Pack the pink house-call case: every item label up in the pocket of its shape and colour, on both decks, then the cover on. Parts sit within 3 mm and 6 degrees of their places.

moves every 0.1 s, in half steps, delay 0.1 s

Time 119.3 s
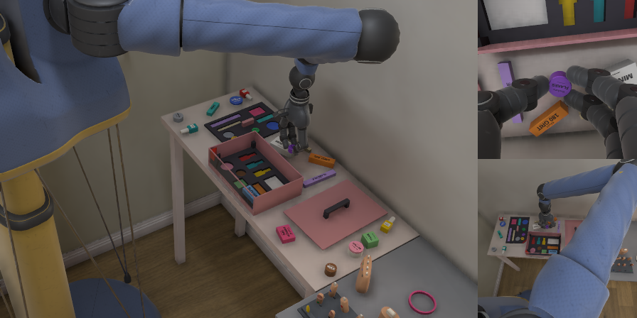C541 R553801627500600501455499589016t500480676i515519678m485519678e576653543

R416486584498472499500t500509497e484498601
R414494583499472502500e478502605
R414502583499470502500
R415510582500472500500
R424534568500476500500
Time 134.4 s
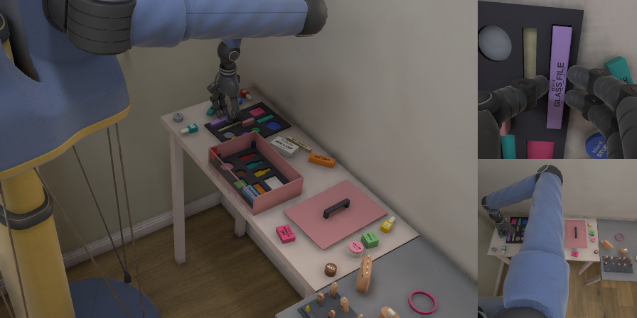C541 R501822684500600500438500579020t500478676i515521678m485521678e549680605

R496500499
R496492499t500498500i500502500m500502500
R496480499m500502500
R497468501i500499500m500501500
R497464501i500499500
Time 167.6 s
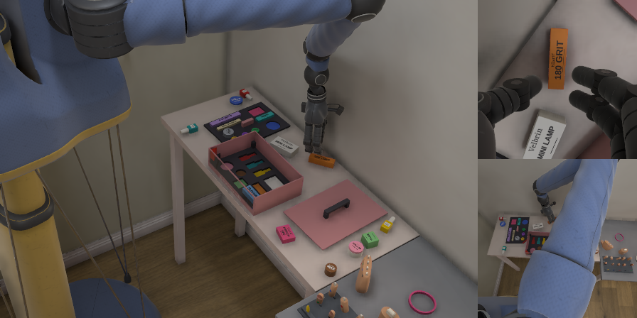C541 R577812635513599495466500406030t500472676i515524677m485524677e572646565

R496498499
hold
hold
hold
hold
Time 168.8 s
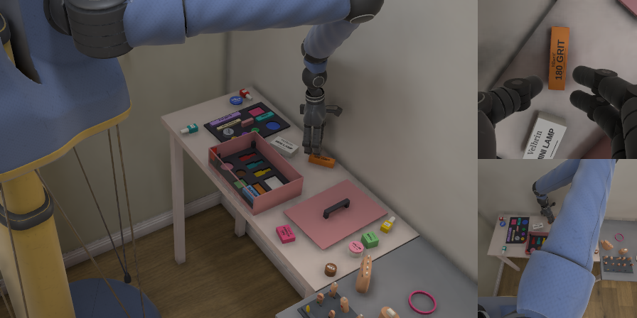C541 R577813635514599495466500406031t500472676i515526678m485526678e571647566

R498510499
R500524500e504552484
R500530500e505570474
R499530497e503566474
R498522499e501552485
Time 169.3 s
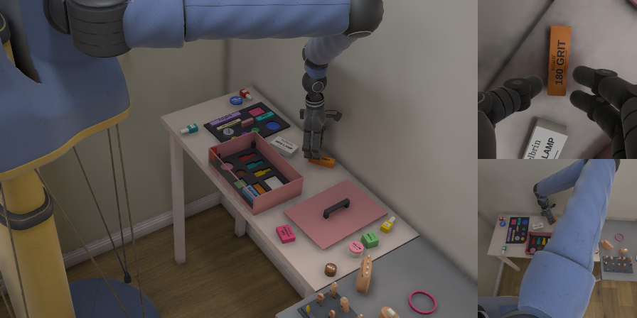C541 R577819635514599495466500406032t500472676i515526678m485526678e572658562

R496514499e500536489
R497504501e499520497
Re497512501
hold
hold
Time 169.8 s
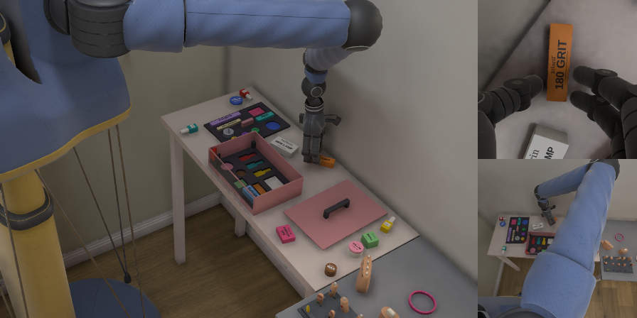C541 R577822635514599495466500406032t500472676i515526678m485526678e572662560

hold
hold
hold
R496498499
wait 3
Rt500504500i500495500m500495500
hold
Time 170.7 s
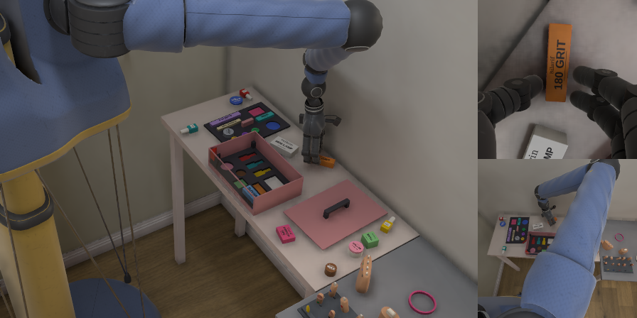C541 R577822635514599495466500406030t500473676i515525678m485525678e572662560

Rt500504500i500495500
Rt500504500i500495500m500495500
R498496499t500504500i500495500
Rt500501500i500499500m500499500
Rt500504499i500497499m500498499
Rt500508497i500494497m500495498
Rt500510496i500492497m500493497
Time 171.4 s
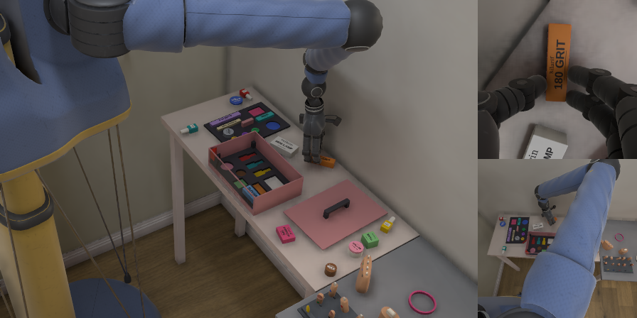C541 R577822635514599495466500406020t500477677i515520678m485520678e572662560

hold
R497486501t500510497i500492498m500492498e501512492
R497466501i500492497e505510476
R493440495499504502500e507494469
R486416491497510503500
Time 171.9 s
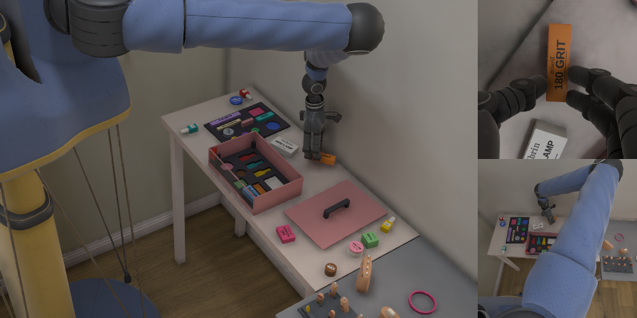C541 R577815634514599495465500406019t500478676i515519678m485520678e574661554

R469406480497518503500
R446412461496524505500
R426434447495526507500e507474464
R413464436493528506500e505486468
R405484429492532505500
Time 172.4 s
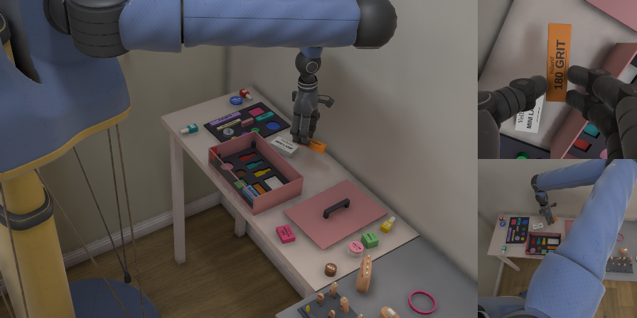C541 R561796622508599490446496416019t500478676i515519678m485520678e576651543

R405494429491532507500
R405502429491530507500
R403512428492530505500e500526477
R411532435492528505500e499534487
R429562448492524504500e496550499
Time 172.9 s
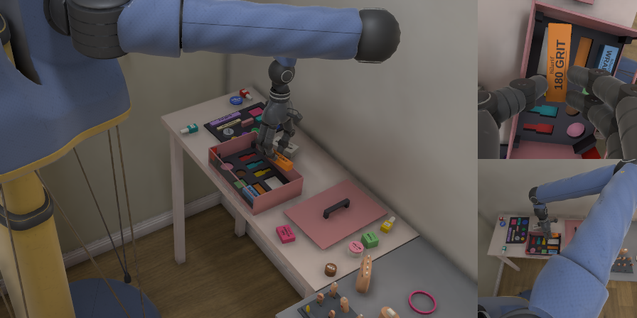C541 R536799603499598482424488436019t500478676i515519678m485520678e576657536

R453576466492518504500
R476568483495512502500
R491554495497506501500
R496534499
R496518499
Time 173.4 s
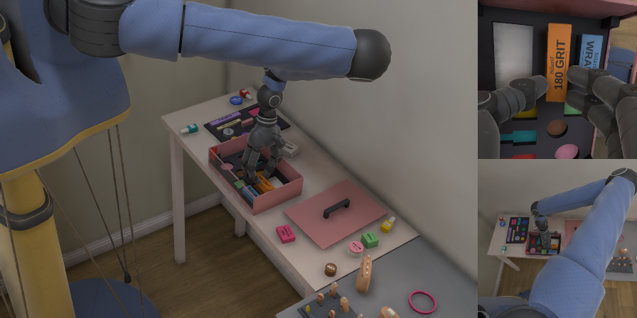C541 R530816598496597478419484444019t500478676i515519678m485520678e575670539

hold
hold
hold
hold
R499500502500502500500
R499502502500504500500
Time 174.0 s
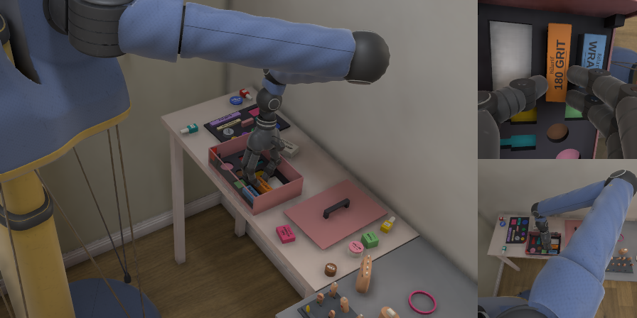C541 R530817598496598478419484444019t500478676i515519678m485520678e575670539

R500506500
R498508499
R497508501
R497504501
R498502499
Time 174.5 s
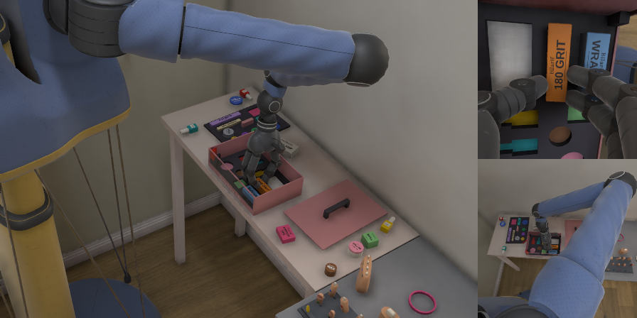C541 R530819598495598478418484446019t500478676i515520678m485520678e574672539

R498500499
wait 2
Rt500505498i500496499m500496498
Rt500499500i500499500m500499500
Rt500498500i500501500m500501500
Rt500497500i500503500m500503500
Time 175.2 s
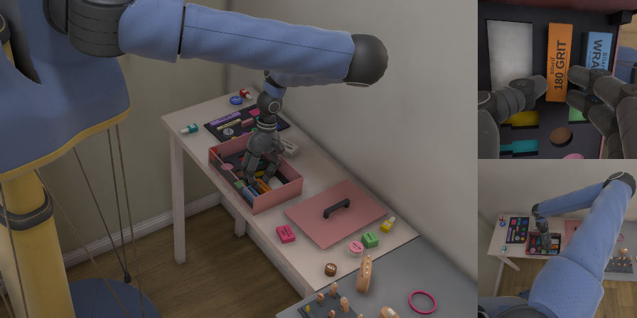C541 R530820598495598478418484446021t500477677i515520678m485521678e574672539

Ri500503500m500504500
Rm500503500
Ri500502500m500502500
hold
R497486501
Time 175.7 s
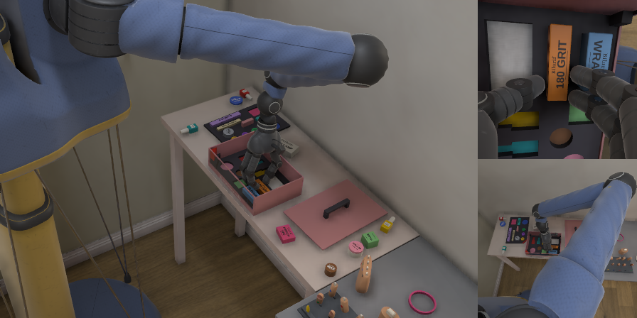C541 R530820598495598479418484446027t500474677i515524678m485525678e574672539

R497468501
R497454501e506470489
R496450500e506468489
R496460500500500500500e504478489
Re502490494
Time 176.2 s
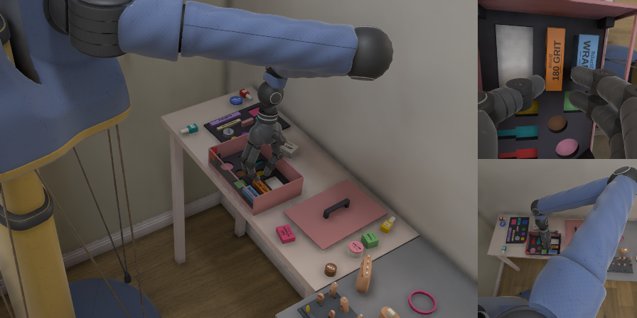C541 R530810598495598479418484445028t500474677i515524678m485525678e576666537

R498496499
hold
hold
R498476499501508498500t500492500i500508500m500508500
R501456492502520494500t500483500i500517500m500516500
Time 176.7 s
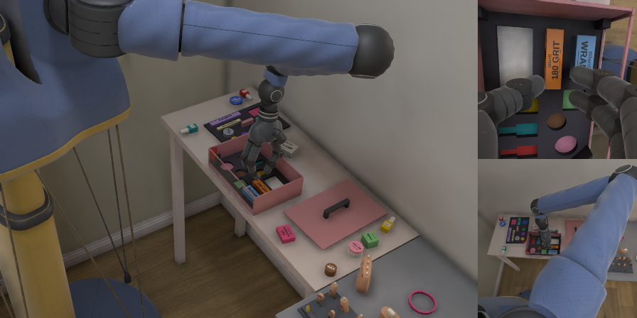C541 R530808598495598479416485448031t500473677i515526678m485526678e576664536

R510448467503538491500m500515500
R518450440502556488500
R524468424505568487500e497480380
R528488419505572487500
R528496419505576487500
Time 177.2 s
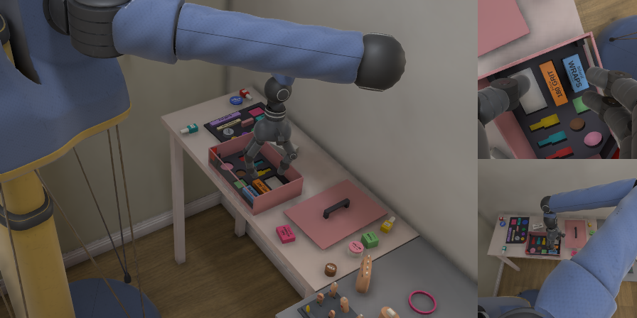C541 R536798582496599486400496499061t500458677i515541678m485541679e575659509

R526498422507576488500
R526498424506576489500
R526498424506576489500e465496376
R527508420507576492500e457496380
R525520422508574495500e451504384
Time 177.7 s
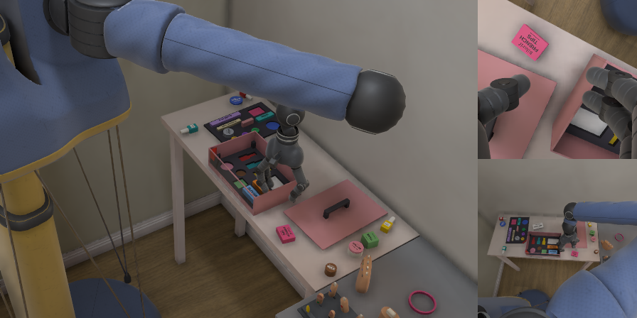C541 R544799563498600493421503561061t500457677i515541678m485541679e569659481

R522544435507570494500e462512413
R515562454507558494500
R507560475505540498500
R501542492503520499500
R498520499501508498500
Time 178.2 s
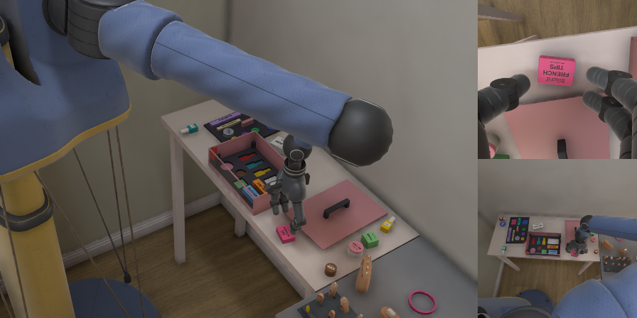C541 R549812550499600499463500593061t500457677i515541678m485541679e561662462

hold
R496498500
hold
hold
hold
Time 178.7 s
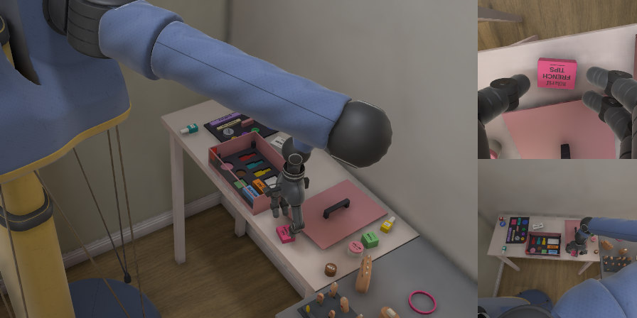C541 R549814550500600500464500593061t500457677i515541678m485541679e561664463

hold
R499496504
hold
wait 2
R497520497
R497540497500502500500
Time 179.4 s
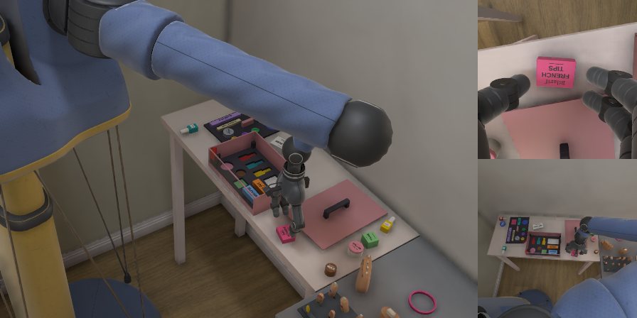C541 R549815550500600500464500593061t500457677i515541678m485541679e561665464

R499540497
R498530499e505510515
R498514499e504502508
hold
hold
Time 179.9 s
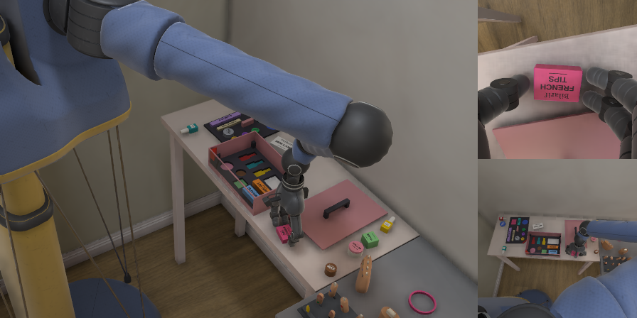C541 R549824550500600500465500594061t500457677i515541678m485541679e562667467

hold
hold
R497498501t500505500i500495500m500494500
hold
Rt500505500i500495500m500494499
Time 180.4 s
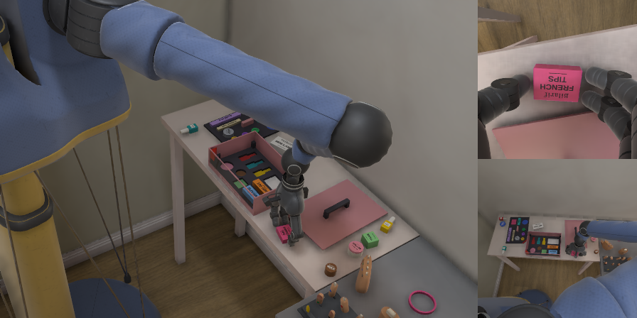C541 R549824550500600500465500594055t500461677i515538678m485537679e562667467

Rt500505500i500495500m500494499
Rt500501500i500495500m500499500
Rt500502500i500499500m500499500
Rt500506499i500497499m500496499
Rt500510497i500494498m500492498
R497486501t500511497i500493498m500491498
R497464501500498500500i500492498
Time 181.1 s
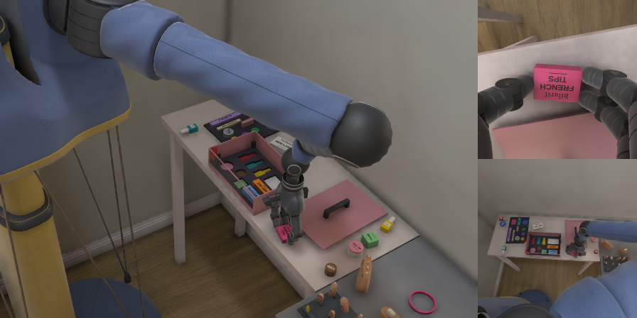C541 R549823550500600500465500594050t500463676i515535678m485535678e562667466

R497436508500492500500
R495410519500486500500
R491404548500478500500e509466510
R487418582500472500500e529474555
R484442612498468499500e544490595
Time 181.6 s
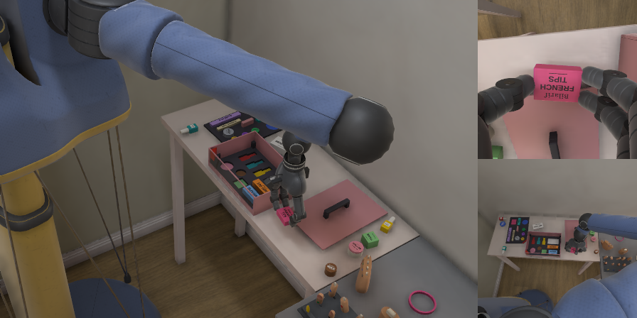C541 R548803557500600501453499588049t500463676i515535678m485535678e564659468

R484472624498464499500e547502620
R482492625499460502500e542506630
R480496623499460502500e534506628
R478496624500458500500e527508629
R478498624500456500500e520506631
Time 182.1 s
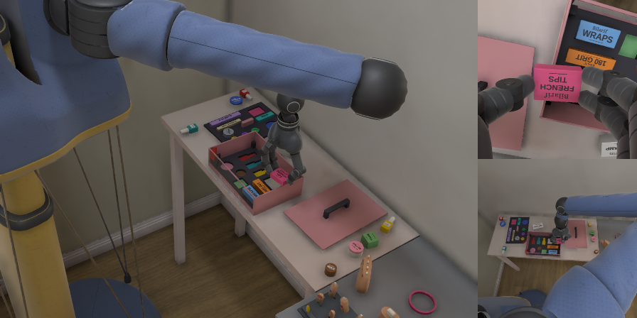C541 R544798591500600500424500565049t500463676i515535678m485535678e575660505

R480498625500454500500e512508630
R480496623500454500500e506502624
R481496623503454499500e498500623
R482496625503452499500e492500621
R482496623502452501500e486500620
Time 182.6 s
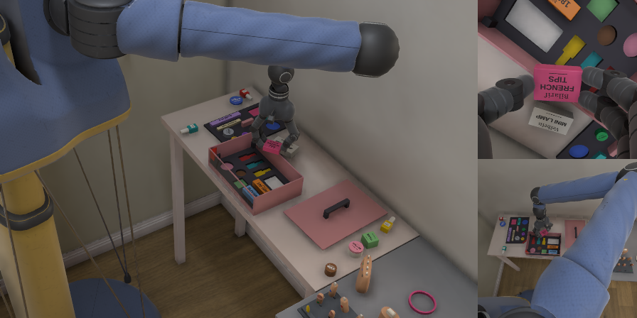C541 R539798622500600499405500530049t500464676i515535678m485535678e576661535

R480498623502454501500
R480496625502456501500
R480496625501456498500
R480498623501456498500e462498614
R481498621503460499500e458496608
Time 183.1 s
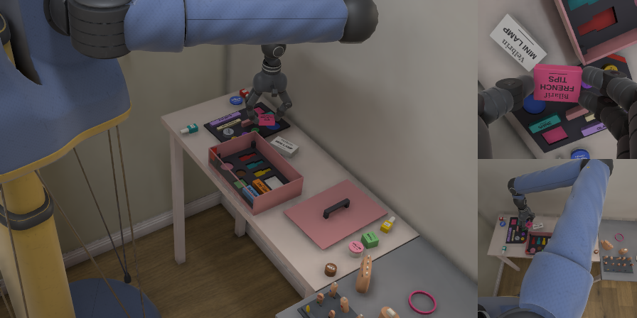C541 R534798661500600499402499481049t500464676i515535678m485535678e568660576

R480500623503462499500e452500608
R480506623501464498500e445506610
R481524615503466499500e441516604
R484554594502472501500
R490572562503478499500
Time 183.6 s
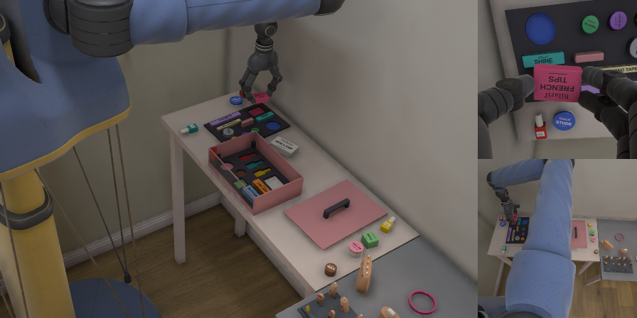C541 R529803694499600499415499448049t500464676i515535678m485535678e552663606

R493576530503484499500
R497558508503490499500
R499540497
R497520497
R496506499
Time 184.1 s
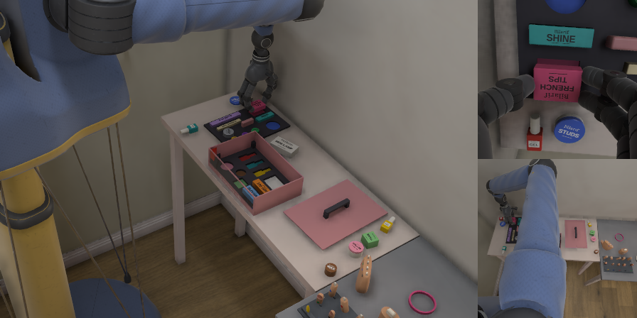C541 R529819700499600499421499439049t500464676i515535678m485535678e546672611

R497500501501500498500
hold
hold
hold
hold
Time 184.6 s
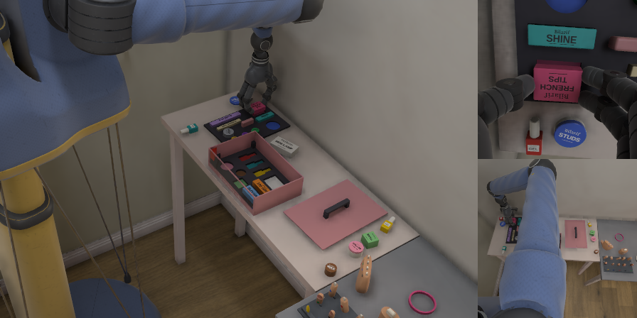C541 R529820701500600500421500439049t500464676i515535678m485535678e546673611

R497496497
hold
hold
R498498499
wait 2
R498500499
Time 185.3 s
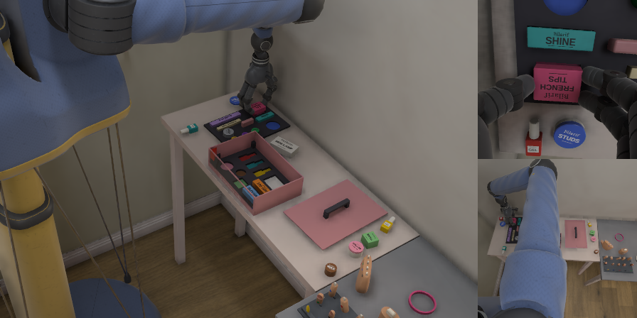C541 R529820700500600500421500439049t500464676i515535678m485535678e546673611

R498502499
R498504499
R498506499
R498506499
R497504501
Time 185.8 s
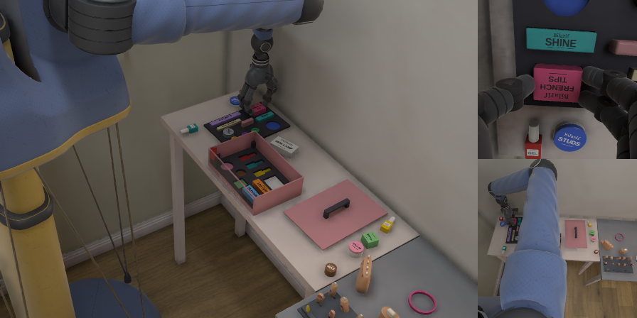C541 R529822700500600500421500439049t500464676i515535678m485535678e546675611

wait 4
Rt500505499i500496499m500496499
Rt500499500i500499500m500499500
Rt500499500i500502500m500502500
Rt500498500i500503500m500503500
Rt500498500i500504500m500504500
hold
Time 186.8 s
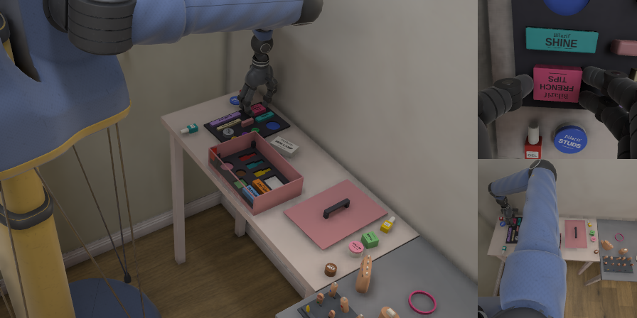C541 R529822700500600500421500439054t500461676i515537678m485537678e546675611

Rt500498500
Rm500502500
R498488499499498497500
R498468499498496499500
R488444509500478500500
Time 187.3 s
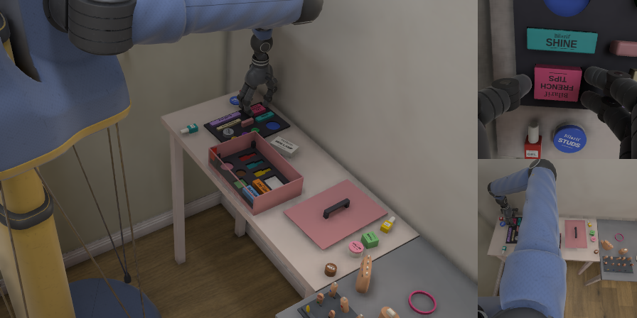C541 R529819700500600499422500438058t500459676i515539678m485540678e546673611

R473428520500450500500e493434525
R454436532500432500500
R438462546499420502500
R433492550499420502500
R435512551500424500500
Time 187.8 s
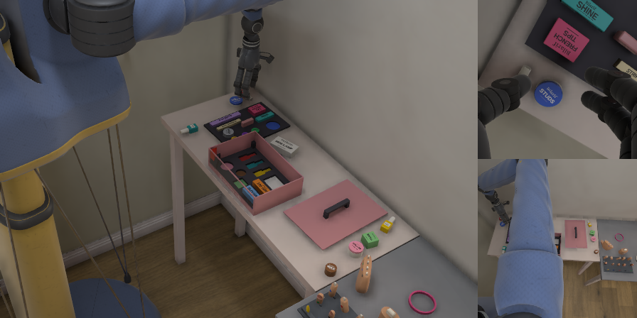C541 R516808709500600500475500403058t500459676i515540678m485540678e539658623

R449526539500440500500
R472536519500462500500
R492530504500482500500
R498512499e496522499
hold
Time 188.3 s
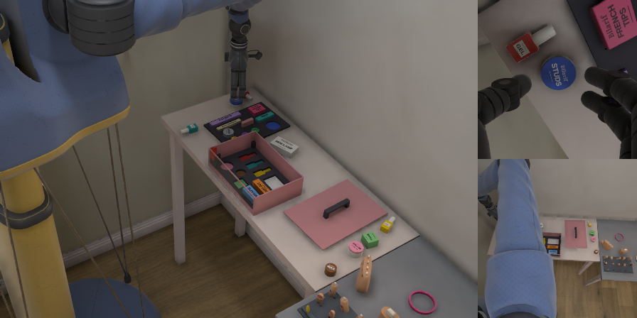C541 R510815715500600499508499400058t500459676i515540678m485540678e530662630

hold
hold
hold
hold
R496500500
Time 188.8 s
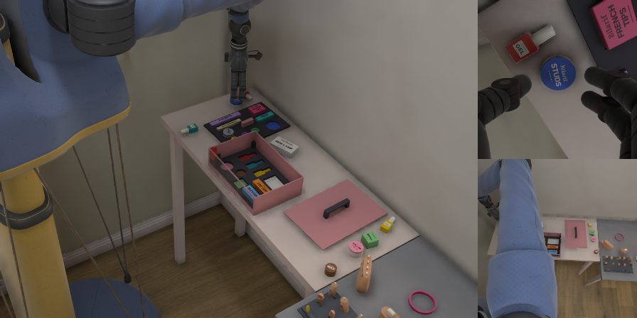C541 R510815715500600500507500400058t500459676i515540678m485540678e531662630

hold
R496498500
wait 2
R497510501
R499524502t500503500i500498500m500498500
R497532501t500502500e493544495
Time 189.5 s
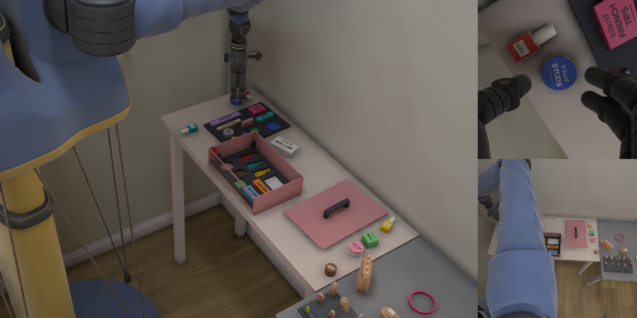C541 R509817715500600499507499400058t500459676i515540678m485540678e529665631

R500530500t500503500i500497500m500498500e496552492
R499526497t500500501i500500501m500500501e496544492
R498516499t500499500i500500501m500499500e494526498
Rt500499500e492512504
hold
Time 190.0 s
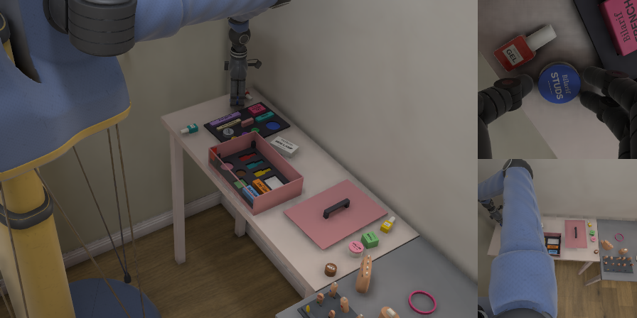C541 R510824715500600499507500400055t500461677i515538679m485538678e529673629

Ri500500499
hold
Rt500504500i500495499m500496500
Rt500510500i500492500m500490500
Rt500502500i500499500m500499500
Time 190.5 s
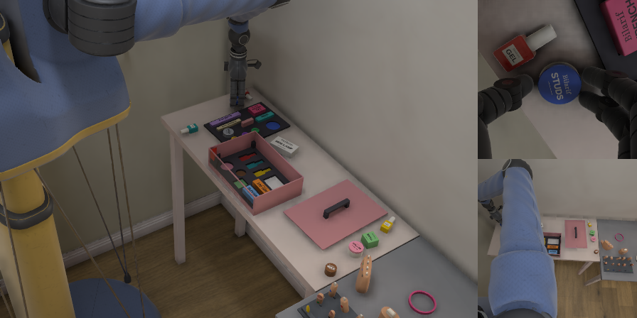C541 R510824715500600500507500400047t500465677i515534678m485534678e529673630

Rt500505499i500496500m500496500
Rt500508498i500494499m500495499
Rt500511497i500492498m500492498
Ri500492498m500492498
hold
R498494499
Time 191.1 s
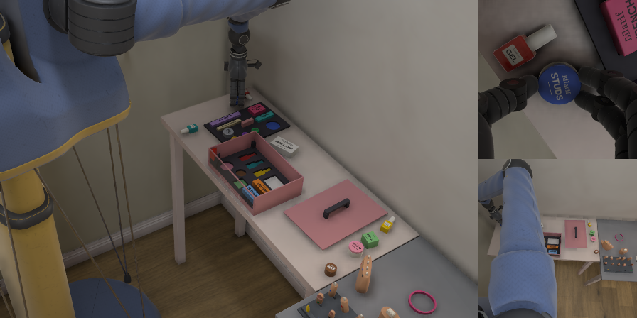C541 R510824715500600500507500400041t500468676i515532678m485531678e529673630

R498476499
R501452498
R512428485502504501500
R530416464502508501500
R557434438503510499500
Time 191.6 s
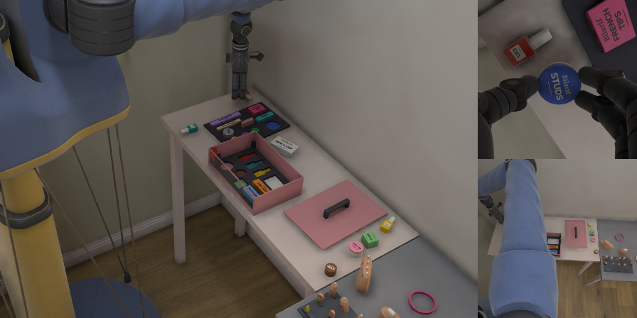C541 R513810711500600501504501400041t500468676i515532678m485531678e538662623

R577466418502512501500
R587488408502514501500e571484411
R589498407502514501500e565490409
R584512411502514501500e556500412
R572526420502512501500
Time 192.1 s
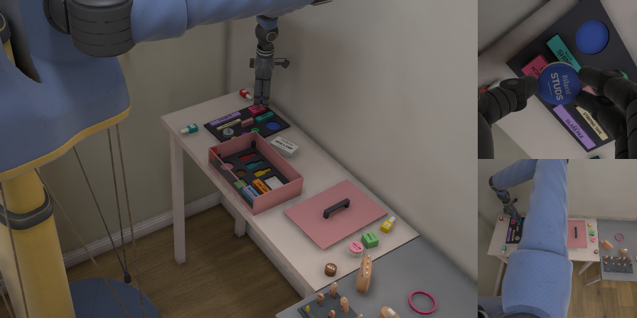C541 R537807688500600504492504400041t500468676i515532678m485531678e557656599

R547544447502508501500e526538446
R520558475500504500500e510572467
R505546493e499564485
R499530497e495534496
R498512499
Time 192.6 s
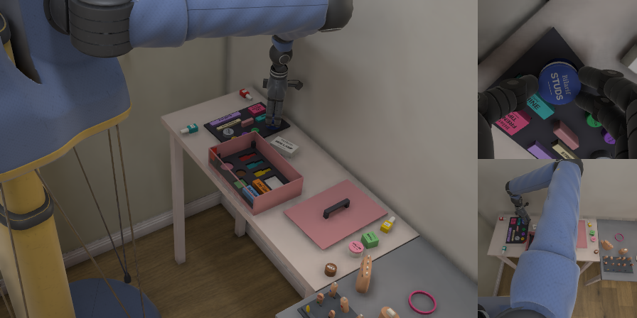C541 R544818680500600505488505401041t500468676i515532678m485531678e561667590

R496502499501500498500
hold
hold
R497500501
R496504500
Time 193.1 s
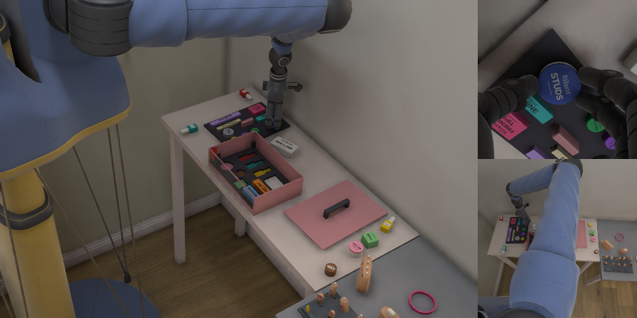C541 R544820680501600505488505401041t500468676i515532678m485531678e560668590

R496504500
R498504499
R498502499
R496502499
hold
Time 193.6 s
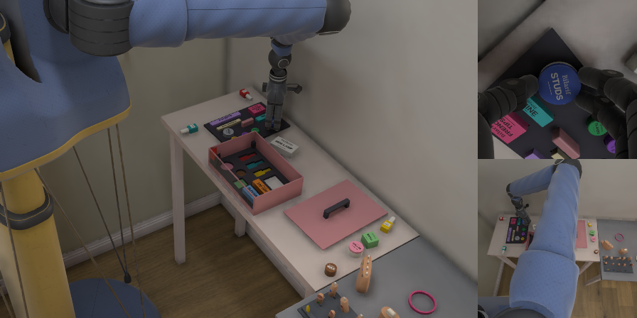C541 R544822680501600505488505401041t500468676i515532678m485531678e560669590

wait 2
Rt500507499i500494499m500494499
Rt500502500i500498500m500498500
Rt500499500i500501500m500501500
Rt500498500i500502500m500502500
Rt500497500i500504500m500504500
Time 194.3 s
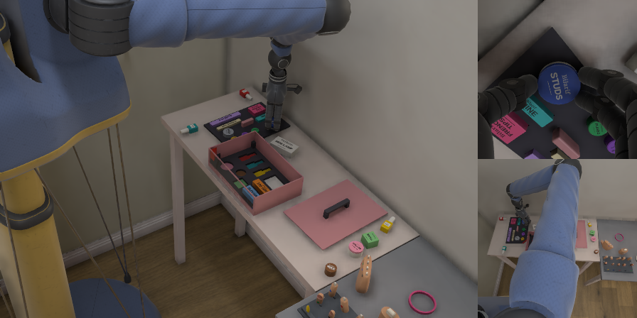C541 R544822680501600505488505401043t500466677i515532678m485532678e560669590

hold
hold
Ri500502500m500502500
R497496501i500501500
R497486501
